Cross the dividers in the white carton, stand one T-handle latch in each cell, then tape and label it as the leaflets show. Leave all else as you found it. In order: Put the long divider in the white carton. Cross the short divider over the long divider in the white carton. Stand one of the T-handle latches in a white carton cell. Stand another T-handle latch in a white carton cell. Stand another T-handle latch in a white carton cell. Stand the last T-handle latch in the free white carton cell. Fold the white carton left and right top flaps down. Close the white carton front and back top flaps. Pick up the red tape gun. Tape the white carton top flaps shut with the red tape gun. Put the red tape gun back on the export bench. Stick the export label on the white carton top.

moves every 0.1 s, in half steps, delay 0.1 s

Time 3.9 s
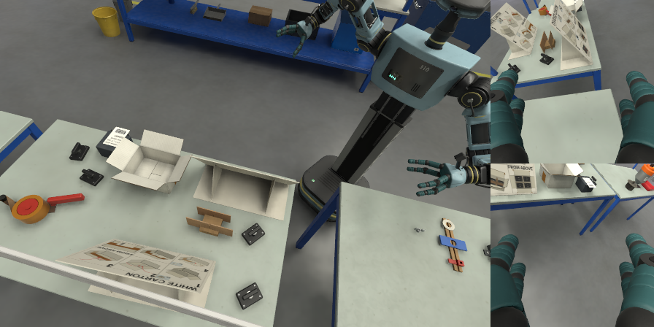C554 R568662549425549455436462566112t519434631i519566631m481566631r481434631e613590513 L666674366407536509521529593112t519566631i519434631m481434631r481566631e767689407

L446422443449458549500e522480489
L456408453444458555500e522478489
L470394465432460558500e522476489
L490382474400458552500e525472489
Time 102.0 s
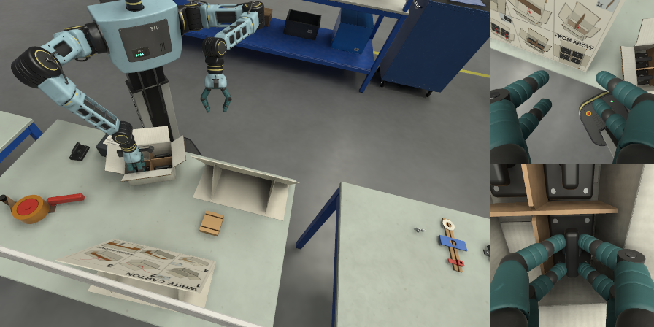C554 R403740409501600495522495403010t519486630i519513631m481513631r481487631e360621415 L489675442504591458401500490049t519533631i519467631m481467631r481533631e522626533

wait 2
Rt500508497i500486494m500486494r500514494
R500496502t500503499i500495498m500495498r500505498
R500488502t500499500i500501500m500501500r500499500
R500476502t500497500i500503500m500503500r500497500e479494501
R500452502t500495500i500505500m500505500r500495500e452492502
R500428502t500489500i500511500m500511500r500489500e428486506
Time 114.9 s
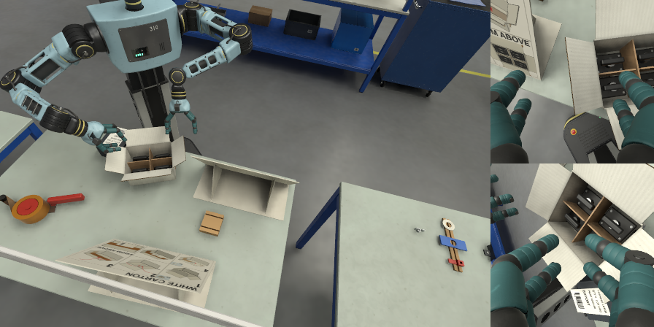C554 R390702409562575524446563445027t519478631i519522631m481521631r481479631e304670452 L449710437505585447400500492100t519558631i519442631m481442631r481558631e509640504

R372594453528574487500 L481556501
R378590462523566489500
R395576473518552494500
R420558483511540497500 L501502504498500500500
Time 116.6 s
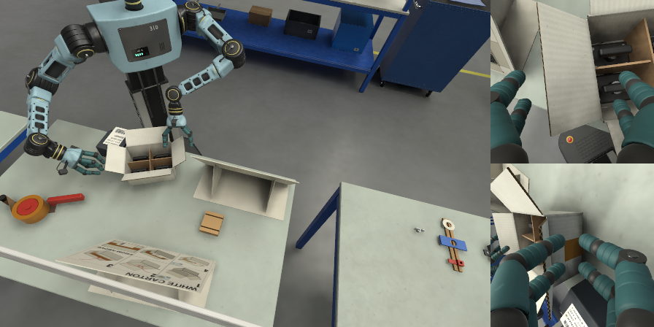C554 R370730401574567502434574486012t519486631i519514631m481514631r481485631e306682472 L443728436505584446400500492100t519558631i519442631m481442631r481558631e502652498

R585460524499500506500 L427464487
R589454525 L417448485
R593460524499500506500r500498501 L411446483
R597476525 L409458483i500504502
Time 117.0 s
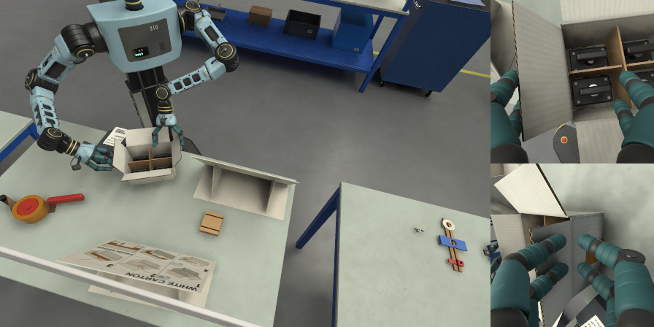C554 R383725404572569502432572485011t519486631i519514631m481514631r481488630e306681469 L431722433505584446400501491104t519558631i519438630m481441631r481558631e495651492

R599492525497500503500r500497502 L409474483i500505502
R595508524497500503500r500494503e527520468 L417496485i500506502
R585520524497500503500 L427514487
R563530518499500504500r500493503 L440530491i500505501
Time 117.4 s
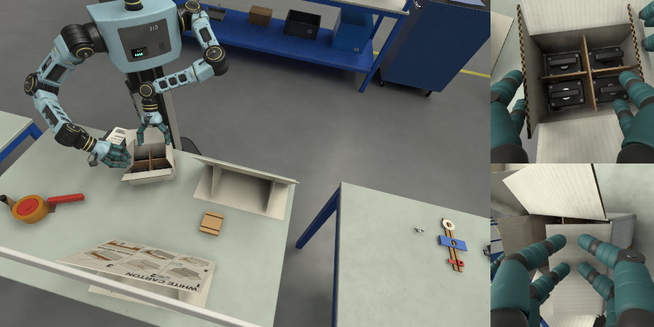C554 R397725407570571502430570484011t519486631i519514631m481514631r481486631e309683464 L418720430505584446400501491100t519558631i519442631m481439630r481558631e484653486

R542536513499500504500r500499500 L454542492i500502500m500503501
R523528508499500506500r500501499 L468544496500502502500i500499499m500506501
R509512504 L480542499m500507502
R505478495m500504502 L492534500m500507502
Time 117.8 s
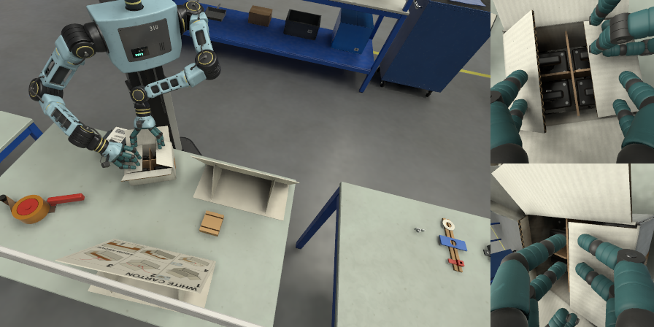C554 R403729408568573502428568484011t519486631i519514631m481511630r481485631e312685462 L412726429505584446400501492098t519558631i519443631m481438630r481558631e477657484

R506448483 L498524501m500507502
R516424453501500502500 Li500499500m500507502
R525418420503496505500 Lm500507502
R534432383504496507500m500500499e570490390 Lm500507502
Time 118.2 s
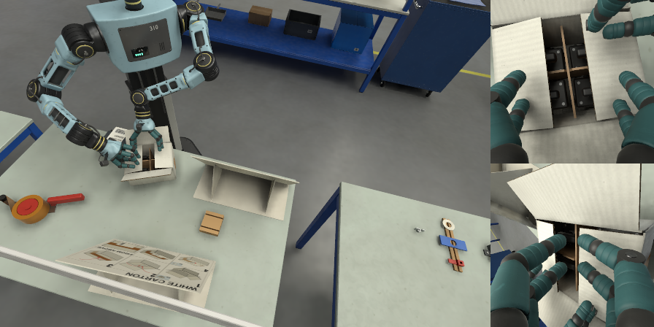C554 R405720403567574502427567484011t519486631i519514631m481515632r481486631e313683455 L411729429504584446400500492100t519558631i519442631m481440631r481558631e476658485

R538454359504494507500m500499499e598494383 Lm500507502
R540490351505494505500e617498392 Lm500508502
R540524362505494505500e625496406
R531562394504494507500e612500432
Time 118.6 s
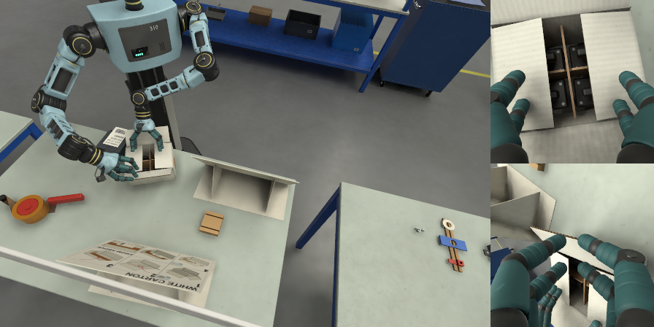C554 R410717380565576508426565484011t519486631i519514631m481514631r481486631e329682437 L411729429504584446400500492100t519558631i519442631m481440631r481558631e476658485

R523586434504494507500 Lm500509502
R511582482504494507500
R499560518504496507500
R490524547 Lm500509502
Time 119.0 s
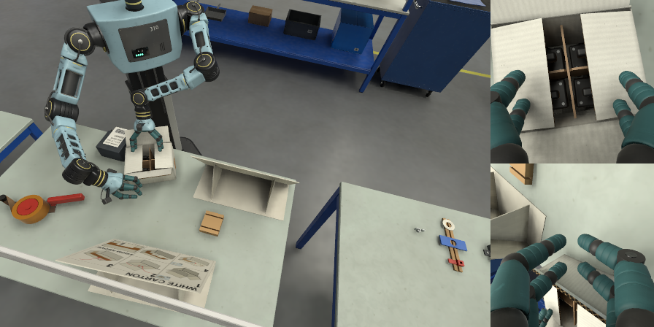C554 R413729373562578513424563483011t519486631i519514631m481514631r481486631e340683432 L411729429504584446400500492100t519558631i519442631m481441631r481558631e476658485

R484490564
R481460576498500501500 Lm500509502r500500501
R480446586496502501500
R479448596494504499500r500501500e417492549 Lm500509502
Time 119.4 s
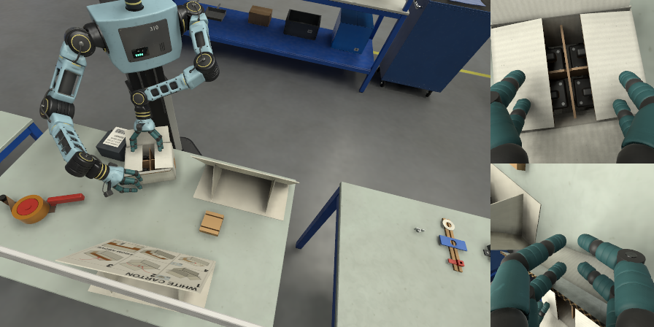C554 R410725383560579512423561483011t519486631i519514631m481514631r481485631e330683437 L411729429504584446400500492100t519558631i519442631m481441631r481558631e476658485

R480460602492504498500 Lm500509502
R480480600493504496500 Lm500509502
R482502593492504498500
R485522581494506499500
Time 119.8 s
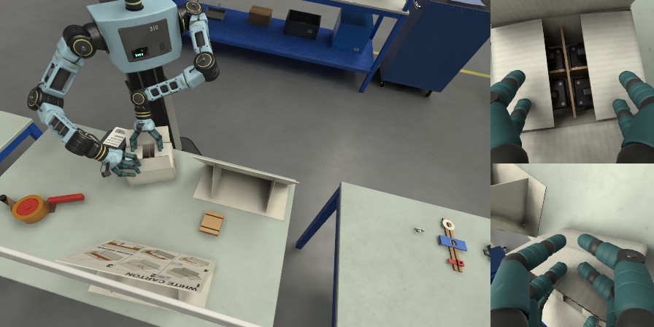C554 R407721397561579506423561482011t519486631i519514631m481514631r481486631e318682447 L411729429504584446400500492100t519558631i519442631m481442631r481558632e476658485

R487536567494506499500 Lr500500499
R490544553495506497500m500501501
R492542539494506499500
R495532526m500505503 Lm500504501
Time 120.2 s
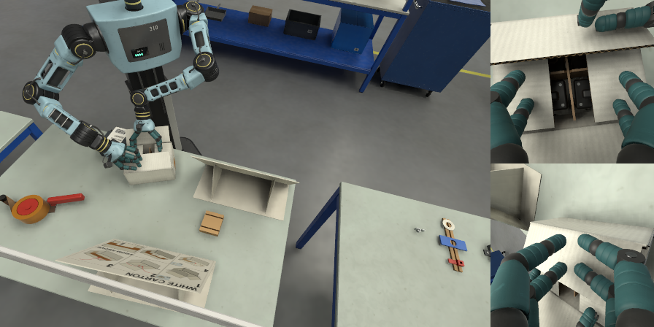C554 R405727406562578501423562483011t519486631i519514631m481509629r481486631e312681454 L411729429504584446400500492100t519558631i519442631m481446632r481558631e476658485

R498518514498502500500m500507503
Rm500509504 Lm500501500
Rm500510504 Lm500499500
Rm500511504
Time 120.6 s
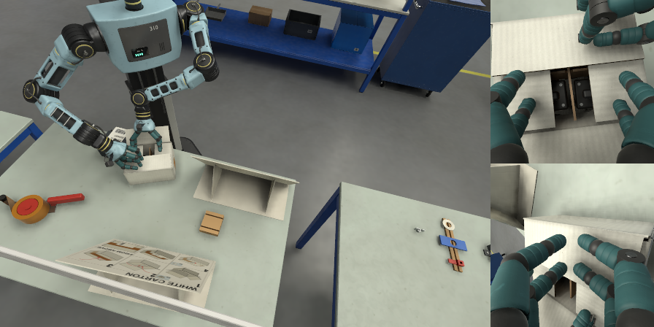C554 R405728407563578500423562483011t519486631i519514631m481509630r481486631e311682456 L411729429504584446400500492100t519558631i519442631m481447632r481558631e476658485

Rm500511503 L501500502m500498499
Rm500512503 Lm500497499
Rm500512503 Lm500496499
Rm500513503 Lm500496499
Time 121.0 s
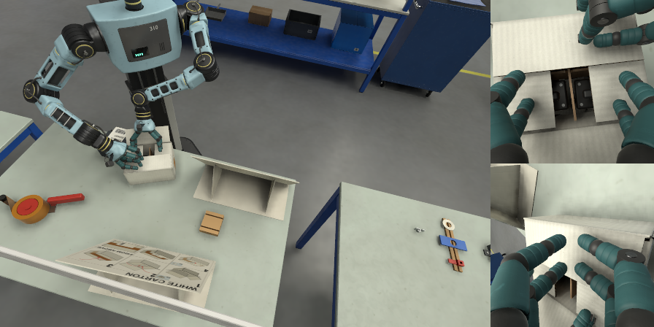C554 R406728407563578500423562483011t519486631i519514631m481511630r481486631e311682456 L411730429504584446400500492100t519558631i519442631m481445632r481558631e476658485

Rm500513503
Rm500513503
hold
Rm500512503
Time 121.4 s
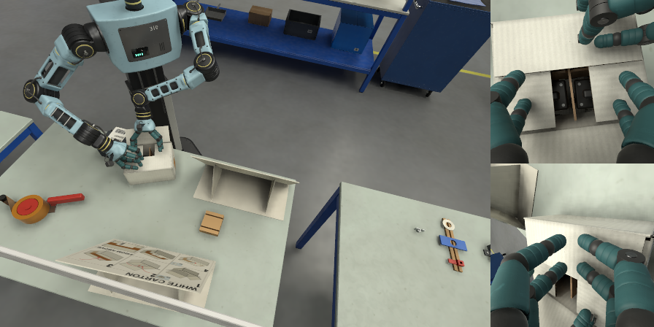C554 R405728407563578500423562483011t519486631i519514631m481513631r481486631e311682456 L411729429504584446400500492100t519558631i519442631m481442631r481558631e476658485

Rm500512503
hold
L500484506502502500500t500487500i500513500m500512500r500487500
L500454515504506499500
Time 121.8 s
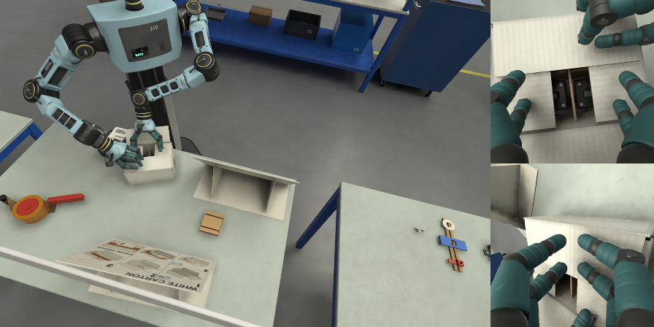C554 R405728407563578500423562483011t519486631i519514631m481514631r481486631e311682456 L411729429504584446400500492096t519556631i519443631m481444631r481556631e476658485

L498426541510510501500t500488500i500512500m500512500r500487500
L490410578516512500500t500488500i500512500m500512500r500488500
L481416615525512500500t500488500i500512500m500512500r500487500
L474438642535512501500t500489500i500512500m500512500r500488500
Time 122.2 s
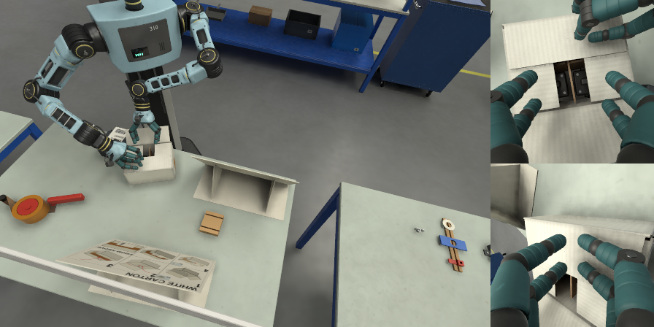C554 R405728407563578500423562483011t519486631i519514631m481514631r481486631e311682456 L410717438501588452400500498063t519539631i519459631m481459631r481540631e481652485

L473472654542514498500t500498500i500504500m500504500r500496500
L473510652548518498500t500493499i500511499m500511499r500489499
L477550628544518497500t500498500i500503500m500503500r500497500
L482586594536514497500t500492499i500511499m500511499r500489499
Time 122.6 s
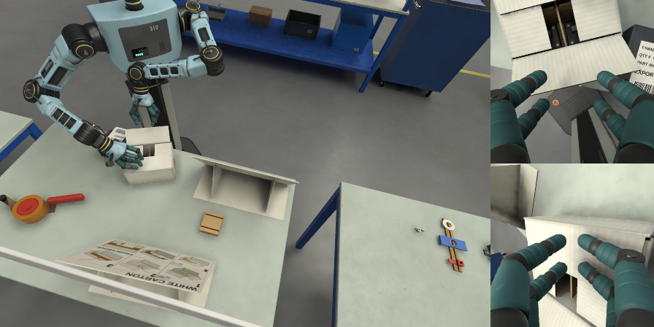C554 R405728407563578500423562483011t519486631i519514631m481514631r481486631e311682456 L406718463498597475400500508046t519531631i519469631m481469631r481530631e482652485

L489596551519508499500t500501500i500499500m500499500r500502500
L499580510496502501500
L510546476477500502500t500503501
L519512449462500505500
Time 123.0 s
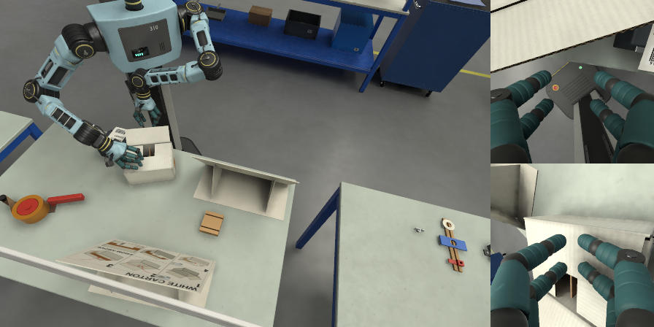C554 R405728407563578500423562483011t519486631i519514631m481514631r481486631e311682456 L405730465498596473400500509047t519532631i519468631m481468631r481532631e480658486

L526484432460500504500
L526468424468500504500
Rm500510502 L523462417479500503500
L522464415i500499501
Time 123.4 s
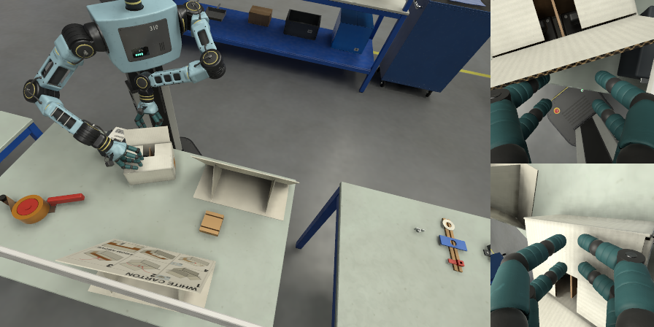C554 R405728407563578500423562483011t519486631i519514631m481515631r481486631e312682456 L409726454496591459400500509047t519532631i519469631m481468631r481532631e483655487

L522474413494500500500
L520484412
L519498418496502501500
L517510426496502501500i500497500
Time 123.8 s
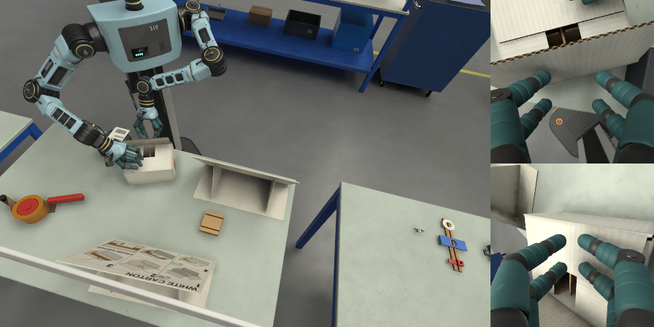C554 R405728407563578500423562483011t519486631i519514631m481515631r481486631e311682456 L412723440496590457400500509046t519532631i519470631m481468631r481532631e484652486

Rm500509502 L516518436
L514524446496500501500
Rm500508502 L510524459496500501500i500496501
L506522475496500501500i500496501
